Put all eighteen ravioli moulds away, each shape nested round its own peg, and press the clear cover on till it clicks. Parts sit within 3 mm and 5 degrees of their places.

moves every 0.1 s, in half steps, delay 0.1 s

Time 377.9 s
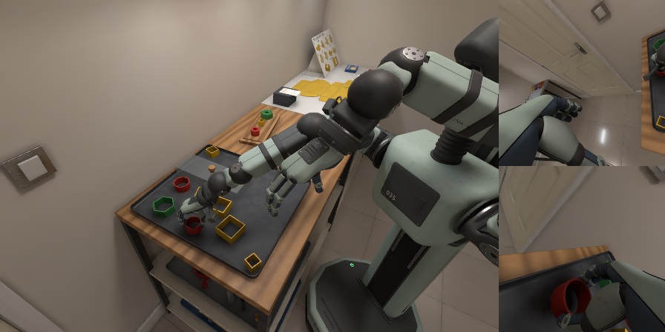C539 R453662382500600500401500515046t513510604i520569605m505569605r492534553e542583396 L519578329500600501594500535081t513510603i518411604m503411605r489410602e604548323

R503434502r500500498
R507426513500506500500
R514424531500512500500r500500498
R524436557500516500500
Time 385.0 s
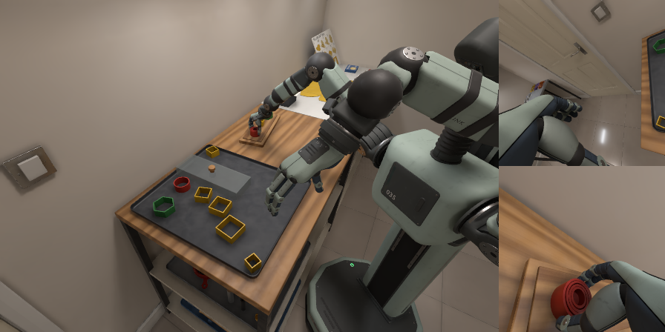C539 R507660520499600498448501585051t513507605i520571605m505570605r492536547e557564459 L519578329500600501594500535081t513510603i518411604m503411605r489410602e604548323

R502458497i500505500m500505500r500499504
R503444490499496502500
R502442478500492500500t500502500i500497500m500498500r500498508
R501456453502486501500t500504500i500494500m500495500e509470456
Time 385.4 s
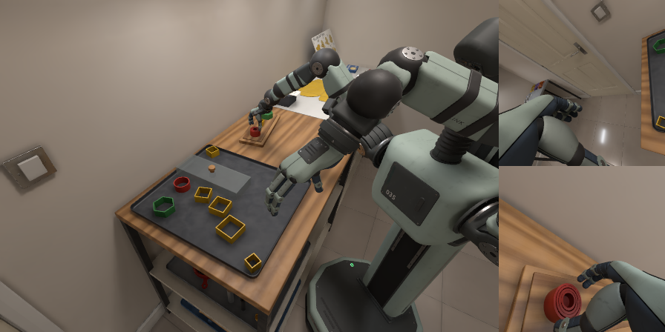C539 R507650518498600498445501584059t513503605i520575605m505575605r492534552e561559456 L519578329500600501594500535081t513510603i518411604m503411605r489410602e604548323

R499474423502480501500t500504500e501472440
R496488401500474500500t500504500m500496500e503474437
R496494391500470500500t500502500m500499500
R499498388500468500500t500506500i500496500m500497500r500500499
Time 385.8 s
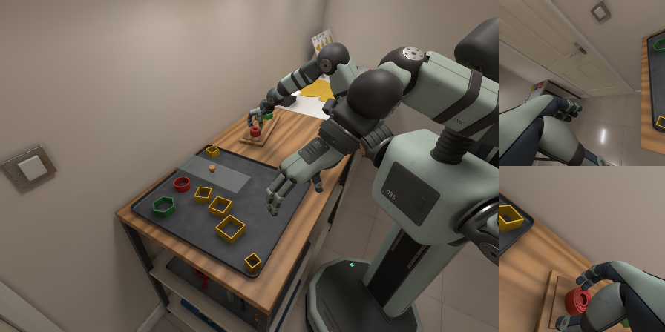C539 R506647499498600498431500573049t513508605i520569605m505569605r492534556e563553443 L518578329500600501594500535081t513510603i518411604m503411605r489410602e604548323

R499498388500470500500t500501500i500499500m500499500r500501500
R499498388500470500500t500503500i500499500m500498500r500500499
R497498386500470500500t500499500i500502500m500501500r500500501e502492428
R497498386501470498500i500501500e501496424
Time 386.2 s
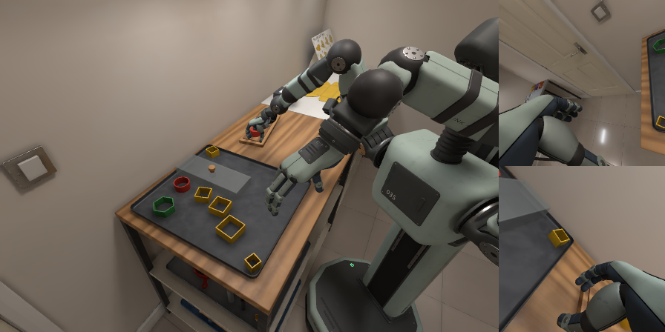C539 R505647476499600498417500556045t513511605i520568605m505568605r492534555e566549431 L519578329500600501594500535081t513510603i518411604m503411605r489410602e604548323

R497500386500470497500m500501500e509496433
R499498388500470500500e516496447
R499498388500468500500e518496448
R499498388500468500500e518498448
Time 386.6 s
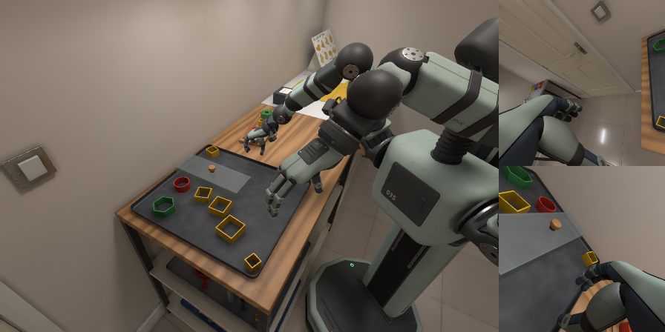C539 R504647452500600499407500536046t513510605i520568605m505569605r492534556e569548418 L519578329500600501594500535081t513510603i518411604m503411605r489410602e604548323

R499498388500470500500e518502448
R497498386500470500500e520504452
R499498388500470500500e519502462
R498498389500470500500
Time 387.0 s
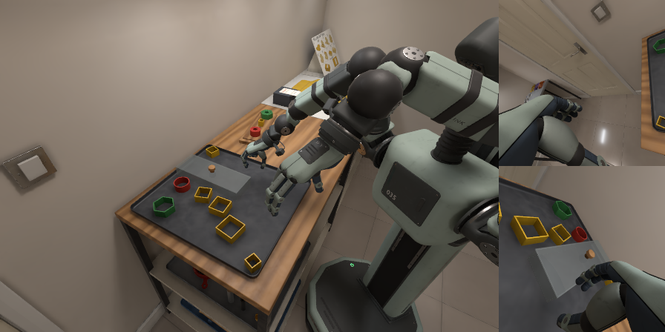C539 R503647429500600499401500515046t513510605i520568605m505569605r492534556e573548408 L519578329500600501594500535081t513510603i518411604m503411605r489410602e604548323

R498498389500470500500
R498498389500470500500e512504481
R499498388500470500500e507498501
R496498388499470502500e499496512
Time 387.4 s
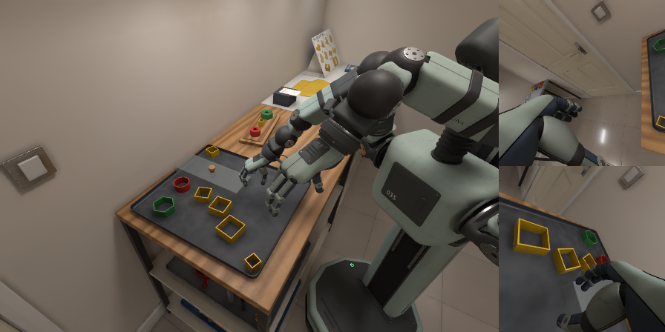C539 R503647408501600500400501496046t513510605i520568605m505569605r492534556e576549402 L519578328500600501594500535081t513510603i518411604m503411605r489410602e604548323

R498500389499468502500e489500511
R498498389500468500500e485506503
R499498388500470500500e480510497
R499500388500470500500e476514492
